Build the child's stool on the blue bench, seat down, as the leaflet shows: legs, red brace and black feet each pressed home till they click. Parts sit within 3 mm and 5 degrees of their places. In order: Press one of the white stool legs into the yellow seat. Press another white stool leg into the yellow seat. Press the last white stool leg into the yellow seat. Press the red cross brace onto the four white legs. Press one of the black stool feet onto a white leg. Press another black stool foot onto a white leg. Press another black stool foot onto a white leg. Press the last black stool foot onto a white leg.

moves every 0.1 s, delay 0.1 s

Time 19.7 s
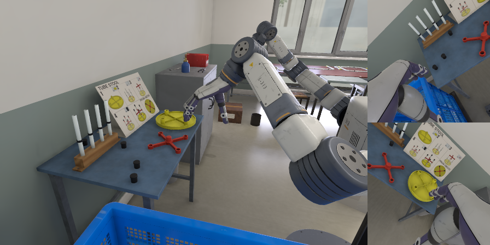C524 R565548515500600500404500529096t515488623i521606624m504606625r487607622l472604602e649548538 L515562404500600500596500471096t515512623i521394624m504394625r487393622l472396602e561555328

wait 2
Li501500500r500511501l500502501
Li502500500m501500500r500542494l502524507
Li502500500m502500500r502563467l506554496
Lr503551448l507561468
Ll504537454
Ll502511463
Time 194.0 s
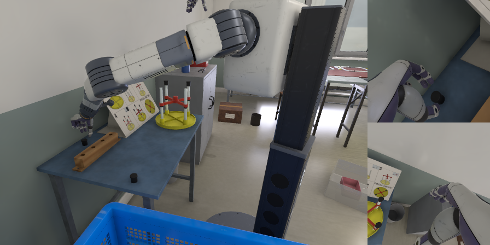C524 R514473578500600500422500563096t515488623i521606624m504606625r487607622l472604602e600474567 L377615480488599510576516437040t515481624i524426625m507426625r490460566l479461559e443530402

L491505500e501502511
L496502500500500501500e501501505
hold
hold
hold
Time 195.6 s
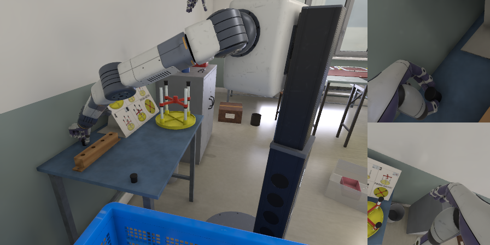C524 R514473578500600500422500563096t515488623i521606624m504606625r487607622l472604602e600473567 L374625480487599510576517437023t515474624i524436626m507436625r490460566l479461559e446536411

L500499500t502483496i499507498m499505498r500500498l500500498
L500495500t502479494i499510497m499507497r500500497
L500489500l501500497
L500482500i498512497m500509497r500500497
L500479499t501484495r500500497l501499498
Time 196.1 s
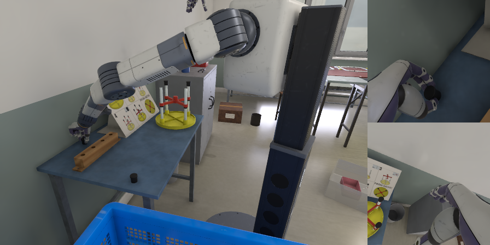C524 R514473578500600500422500563096t515488623i521606624m504606625r487607622l472604602e600474567 L374623480487599510576516437017t515469623i524436625m506437624r490460563l479460557e445534408

L500485500m500509497l500500498
Lt501483494i498512496r500500497l500500498
L500500500t502482494l500500498
Lt502481494i498512496r500499497l500499498
Lm500508496l500499498
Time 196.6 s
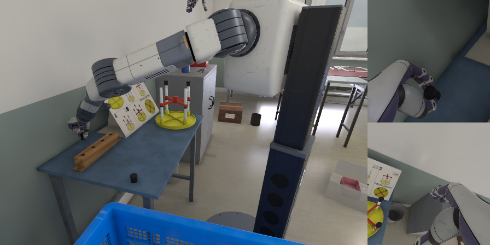C524 R514473578500600500422500563096t515488623i521606624m504606625r487607622l472604602e600474567 L374618480487599510576517437017t515470623i524438625m506438625r490460559l479460553e444532406

L505498500t502479493m500509496r500499498l500499498
L514493502i497513496r500499499
L527487503500502500500m499509496r500499499l500499499
L537481505500503500500t503478492r500499499
L545476506500505499500t503476492i498514495m499510496r500499499e497488469
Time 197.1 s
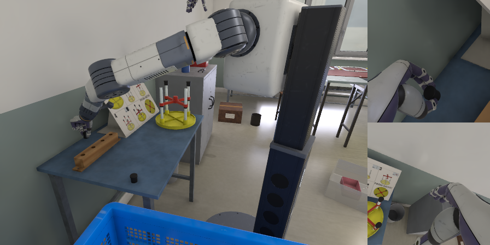C524 R514473578500600500422500563096t515488623i521606624m504606625r487607622l472604602e600474567 L381614481487599510575516436017t514470624i523438625m506439624r490458557l478458551e444531397

L551473508499507499500t503475491m500511495r500498499e497486473
L554473509499508499500i498515494e497486479
L554473512499509499500
L554474515498510498500
L553474518498511498500
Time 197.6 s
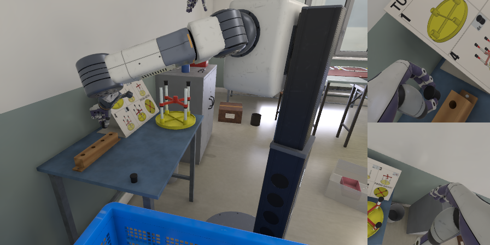C524 R514473577500600500422500563096t515488623i521606624m504606625r487607622l472604602e600474567 L406601486489599511567516428016t514470624i524438625m506439624r490457556l478458551e443525387

L552475521498511498500
L551476524498512499500e496491511
L550476526498512499500e495489517
L551476528498512498500e495489522
L550476529498512498500e496491525
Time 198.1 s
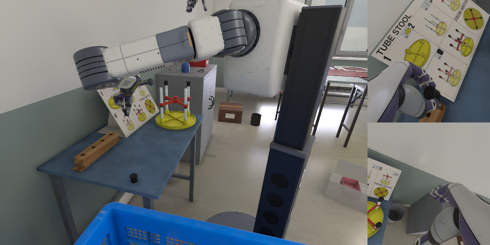C524 R514473577500600500422500563096t515488623i521606624m504606625r487607622l472604602e600474567 L432589497492599509552512416016t514470624i524438625m506439624r490457556l478458551e441521393

L548477529498512498500e497492528
L548478530498512499500e498492531
L548478530499512499500e499490534
L549477530499511499500
L549477530499511499500
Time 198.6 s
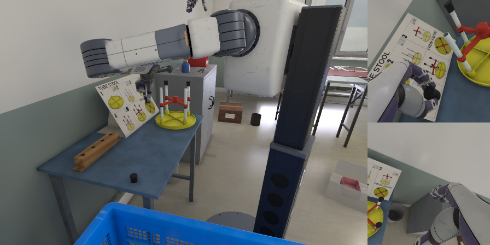C524 R514473577500600500422500563096t515488623i521606624m504606625r487607622l472604602e600474567 L456577511496600508534509406016t514470624i524438625m506439624r490457556l478458551e440516409

L549478530498510498500
L549479529499509499500
L550481529499508499500e511491544
L552483529499508499500e514492545
L550488527499506499500e516494543
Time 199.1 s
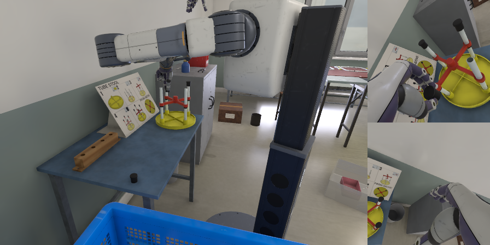C524 R514473577500600500422500563096t515488623i521606624m504606625r487607622l472604602e600473567 L481567526499600506519506402016t514470624i524438625m506439624r490457556l478458551e444513430

L546494523e517499538
L537498517500501500500t504475491
L527500511
L514501506
L506501503501500500500
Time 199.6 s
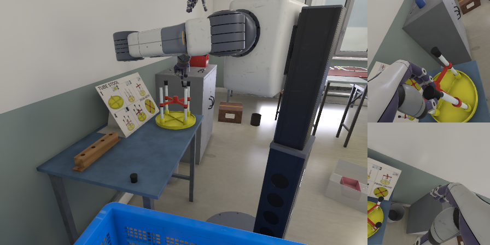C524 R514473578500600500422500563096t515488623i521606624m504606625r487607622l472604602e600474567 L500565535499600505515505401016t515470624i524438625m506439624r490457556l478458551e451513443

hold
hold
hold
L500501499
L500503498
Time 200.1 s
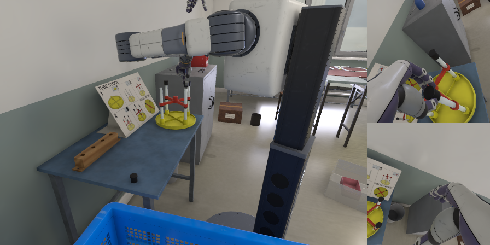C524 R514473578500600500422500563096t515488623i521606624m504606625r487607622l472604602e600474567 L501565535499600506515506401016t515470624i524438625m506439624r490457556l478458551e451513444

L499505497
L499506498
L500506499
L500506500
L500506500
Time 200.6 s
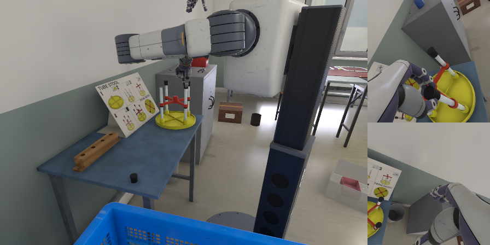C524 R514473577500600500422500563096t515488623i521606624m504606625r487607622l472604602e600474567 L500568535499600506515506401016t515470624i524438625m506439624r490457556l478458551e451515443

L500506500
L500506500
L500507500
L500507500
L501507500
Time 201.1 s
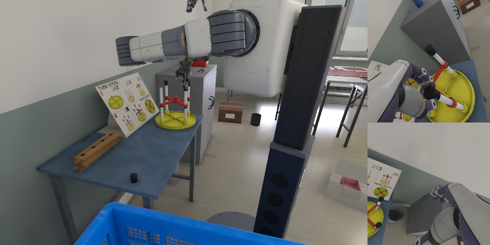C524 R514473577500600500422500563096t515488623i521606624m504606625r487607622l472604602e600474567 L500571535499600506515506401016t515470624i524438625m506439624r490457556l478458551e452517443

L501506500
L500506500
L500506499
L500508499
L500511500
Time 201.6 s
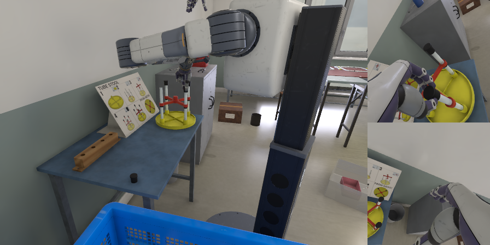C524 R515473577500600500422500563096t515488623i521606624m504606625r487607622l472604602e600474567 L500572535499600506515507401016t514469624i524438625m506439624r490457556l478458551e452518442

L500513500
L500515499
L501516499t504475490i498512496m499510496
L500501502500500500500
L500499501499500500500
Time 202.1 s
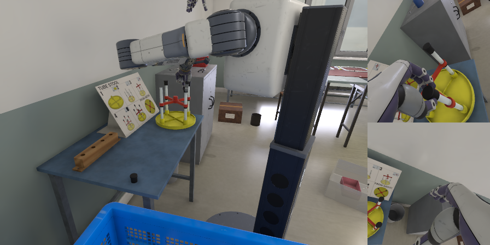C524 R515473577500600500422500563096t515488623i521606624m504606625r487607622l472604602e600474567 L500573535499600507514507401015t513469623i524439625m505439624r490457556l478458551e452519442

hold
hold
hold
hold
L500500499499500500500t503480493i498510496m500509496
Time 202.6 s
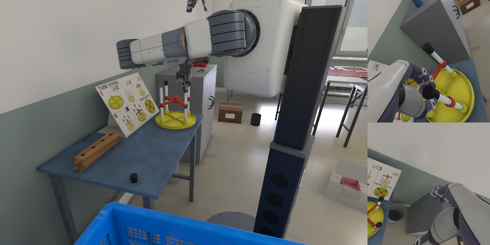C524 R514473577500600500422500563096t515488623i521606624m504606625r487607622l472604602e600474567 L501573535499600506514506401015t514469623i525439625m505439624r490457556l478458551e452519442

L500498499t501492498i499504499m500503499
L500497499t500501500i500499500m500499500
L500494500t500503500i500497500m500497500
L500487500t500505500i500495500m500496500
L499480498500499500500t501511500i500489500m500489500r500501502l500500502
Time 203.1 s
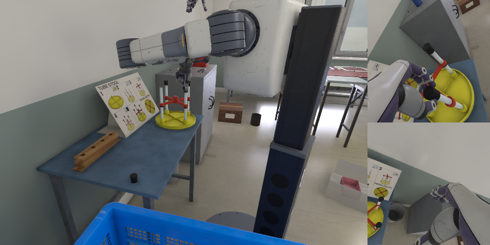C524 R514473578500600500422500563096t515488623i521606624m504606625r487607622l472604602e600474567 L500571535499600505514505401024t514473624i525434625m505434625r490457556l478458551e452518443

L492476490500497500500t501510500i499489500m501489500r500502506l501502505
L483479479499494499500t501506500i499493500m501493500r500502504l500501503e487486481
L473485467499491499500t501501501i499499500r500502506l501502505e481488467
L468494458499489500500m500501500r500501505l500500503e481495460
L469506452499488500500r500501505e482502454
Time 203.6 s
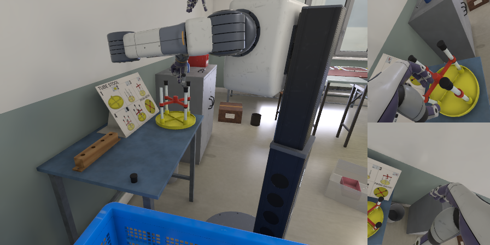C524 R514473578500600500422500563096t515488623i521606624m504606625r487607622l472604602e601474567 L491562523499600505525505403041t515481624i524425625m506425625r490460563l478460557e445513431

L472514451499488500500r500500502l500500502e486507454
L477522452499487499500r500500501l501501502e490511455
L480527453499487499500
L481530453498487500500
L481531453498487500500
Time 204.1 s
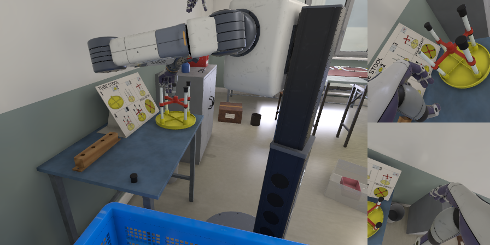C524 R514473578500600500422500563096t515488623i521606624m504606625r487607622l472604602e601473567 L480573499499600504546504411040t515481625i524426625m506425625r490460566l479461559e440519409

L481529454499487500500e501513457
L480529453499486499500e503510455
L480527454499486499500e505508455
L480528452499486500500e507506454
L480527452499487500500
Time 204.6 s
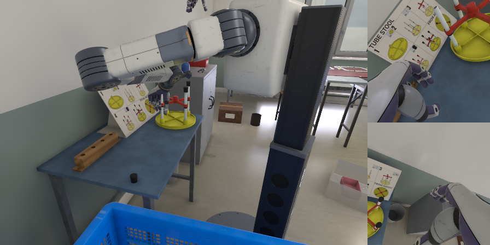C524 R514473578500600500422500563096t515488623i521606624m504606625r487607622l472604602e600474567 L470587476499600502565502424040t515481625i524426625m506425625r490460566l479461559e442524386

L481526452499487500500
L482525450498487500500
L484524450499488500500
L484524449499489499500
L485524449499489499500e516488461
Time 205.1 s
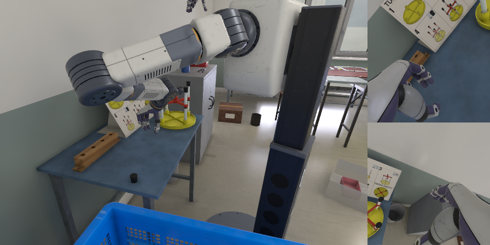C524 R514473578500600500422500563096t515488623i521606624m504606625r487607622l472604602e600474567 L461599451500600501580501440040t515481625i524426625m506425625r490460566l479461559e449523363

L486523448499490500500
L486522447499490500500
L487521447499491500500
L487520447499493500500
L488518452500495500500
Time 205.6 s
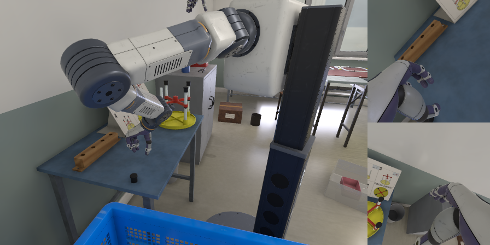C524 R514473578500600500422500563096t515488623i521606624m504606625r487607622l472604602e601474567 L454610425500600499588499453040t515481625i524426625m506425625r490460566l479461559e459516346

L490515460
L493511471
L495508480
L498503491
L499501496
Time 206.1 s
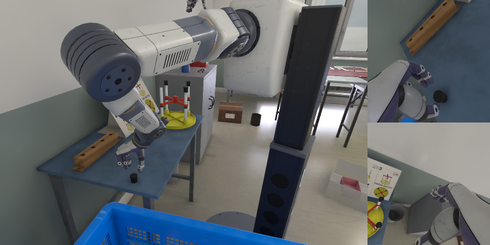C524 R514473577500600500422500563096t515488623i521606624m504606625r487607622l472604602e601474567 L451615411500600499589500455040t515481625i524426625m506426625r490460566l479461559e464511339

hold
hold
L499513502t500494500i500505500m500504501
L498524504
L499525503i500505500m500505500
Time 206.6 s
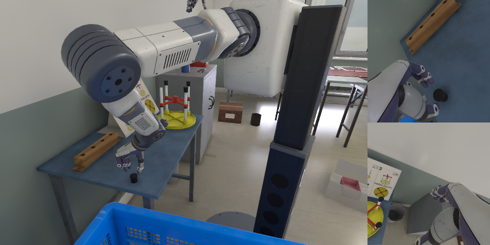C524 R515473577500600500422500563096t515488623i521606624m504606625r487607622l472604602e600473567 L451620412500600499589499455033t515477625i524429625m506428626r490460566l479461559e462514342

L499516501t500495500i500505500m500506500
L500509500t500495500i500505500m500506500
L500504500t500495500i500505500m500505500
L501502500t500499500i500501500m500501500
Lt501489497i499504499m500505498r500500499l500500499
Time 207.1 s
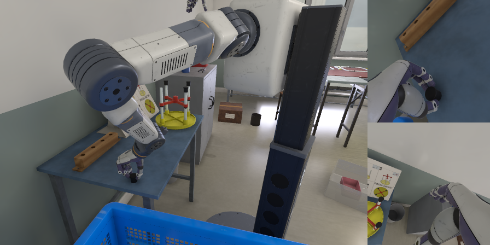C524 R515473577500600500422500563096t515488623i521606624m504606625r487607622l472604602e600473567 L450624412500600499589500455024t515473625i524434626m506434626r490460566l479461559e461517344

Lt502478493i498509497m500510496r500500497l500500497
Lt503471489i498513496m500514494
L500500500r500500497l501500497
L500498500i498514495m499515494r500500497l501499498
L500494500l501499498
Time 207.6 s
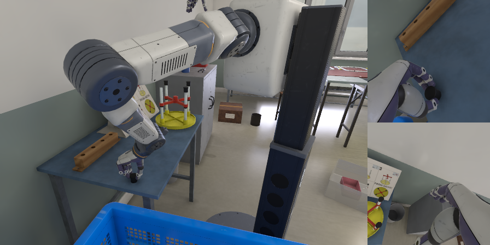C524 R514473577500600500422500563096t515488623i521606624m504606625r487607622l472604602e600474567 L451624412500600499589499455021t516470624i524435625m506434625r491460562l479460556e461517344

L499489500r500500497l500500498
L500483501
L500480501m500514494r499500497l500500498
L500486500
hold
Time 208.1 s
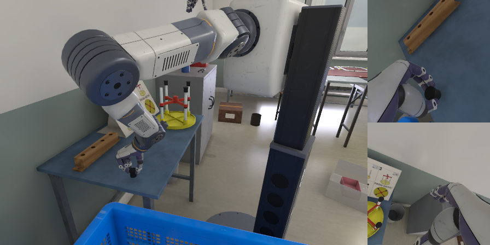C524 R514473577500600500422500563096t515488623i521606624m504606625r487607622l472604602e600473567 L450617412500600499589500455020t516471624i524435625m506435625r490460558l479460553e463513341

Lt502472489i498513496r500499499l500499499
hold
hold
L501495509i498513496r500499499l500499499
L502490519500501500500
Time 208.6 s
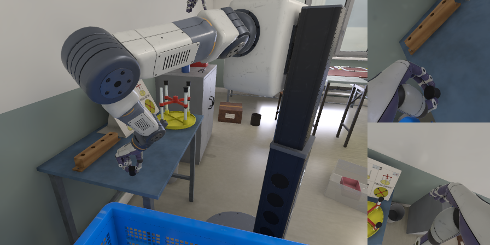C524 R514473577500600500422500563096t515488623i521606624m504606625r487607622l472604602e600473567 L450617413500600499589499455019t516469624i524436625m506436625r490459557l478459552e463513341

L503485532500503500500e489506513
L504481539500505500500t501473490r500498499e486507518
L505478546500506500500
L505476549500507500500
L505475551500508500500
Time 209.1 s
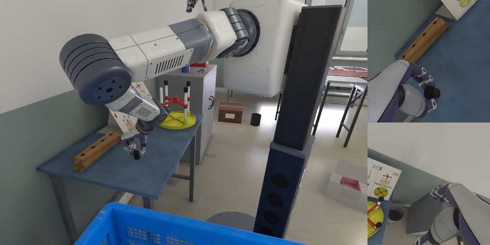C524 R514473578500600500422500563096t515488623i521606624m504606625r487607622l472604602e600474567 L453607433500600499585500448019t515469624i524436625m506435625r490457556l478458551e456517350

L505474551500509500500
L506474551500510500500
L506475551500511500500
L505475551500511500500e481500540
L505475551500511500500e482497542
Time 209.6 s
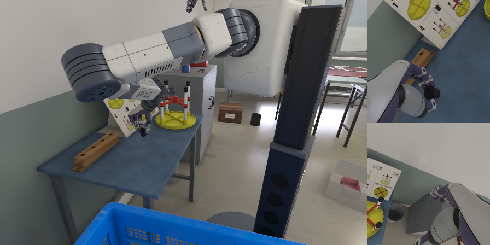C524 R514473577500600500422500563096t515488623i521606624m504606625r487607622l472604602e600473567 L455595458500600499575499434019t514470624i524436625m506435625r490457556l478458551e447520367

L505475551500511500500e484496543
L506475552501512500500e486494543
L505475552501512500500e488492543
L505475551501512500500
L506475551500511499500t504473489
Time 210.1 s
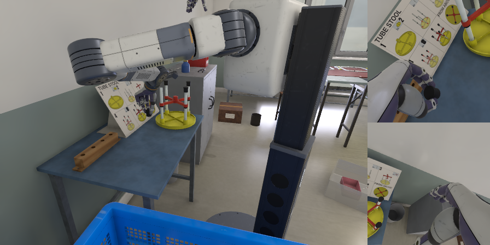C524 R514473578500600500422500563096t515488623i521606624m504606625r487607622l472604602e600474567 L458582484500600500560500420019t514470624i524436625m506435625r490457556l478458551e440517388

L506475550500511500500
L505475551500511500500
L505476551501510500500e500487544
L506476552501509500500
L506477552501509500500
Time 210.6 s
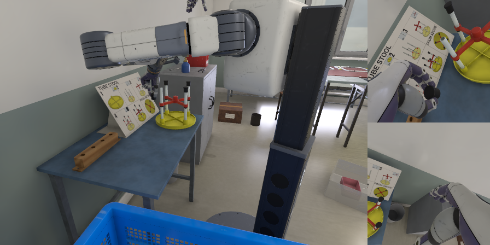C524 R514473577500600500422500563096t515488623i521606624m504606625r487607622l472604602e600473567 L461570509500600499545499411018t515469624i524436625m506435625r490457556l478458551e439511410

L507480553501508500500
L507484553501507500500
L508491549500505500500e513493544
L507496543500503500500
L506501531
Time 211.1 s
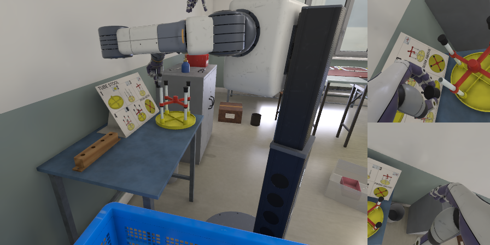C524 R514473578500600500422500563096t515488623i521606624m504606625r487607622l472604602e600474567 L464564534501600499535499407018t515469624i524436625m506435625r490457556l478458551e445508432

L504503520
L502503509
hold
hold
L500500500
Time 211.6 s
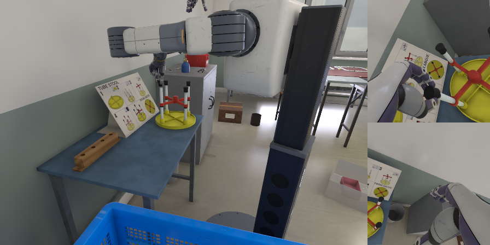C524 R514473577500600500422500563096t515488623i521606624m504606625r487607622l472604602e600474567 L465564539500600500535500406018t515469624i524436625m506435625r490457556l478458551e447509437

hold
L500501500
L501503498
L502505497
L501506498
L501506500
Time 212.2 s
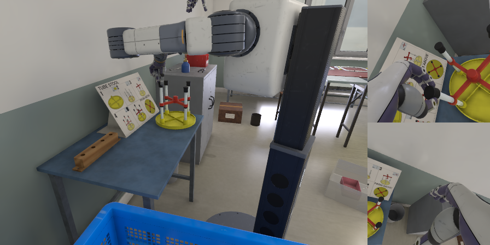C524 R514473577500600500422500563096t515488623i521606624m504606625r487607622l472604602e600474567 L466566538501600500535500406018t515469624i524436625m506435625r490457556l478458551e447510437

L500506500
L500506500
L500506500
L500507500
L500507500
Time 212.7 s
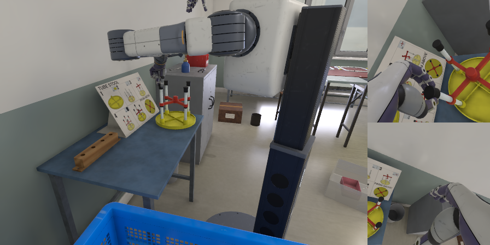C524 R514473577500600500422500563096t515488623i521606624m504606625r487607622l472604602e600474567 L466569538500600500535500406018t515469624i524436625m506435625r490457556l478458551e447512437

L500507500
L500506500
L500507500
L500507500
L500508500
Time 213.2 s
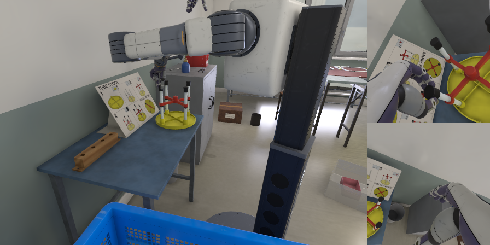C524 R514473578500600500422500563096t515488623i521606624m504606625r487607622l472604602e600474567 L466572539500600500535500406016t516468623i524436625m506436625r490457556l478458551e448513437

L500508499t502476491i498514496m500514495
L500510499
L499512500
L500514500
L500515499
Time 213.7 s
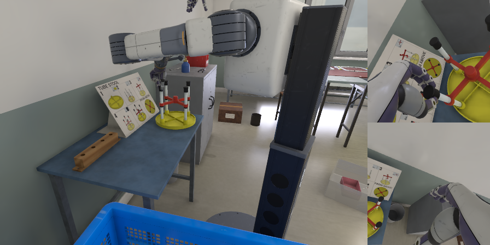C524 R515473577500600500422500563096t515488623i521606624m504606625r487607622l472604602e600474567 L466573539500600501535501406016t516468624i525438625m506437624r490457556l478458551e448514437

L500517499t502474490i497511496m499512495
L499501502500500500500
hold
hold
hold
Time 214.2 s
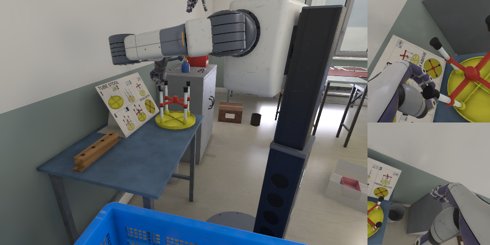C524 R514474578500600500422500563096t515488623i521606624m504606625r487607622l472604602e600474567 L466573539500600502535502407016t515468624i524438625m505438624r490457556l478458551e448515437

hold
hold
L500500500t501487496i499506498m500506498
L500499500t501500500i500501500m500501500
L500497500t500502500i500498500m500498500
L500495500t500504500i500496500m500496500
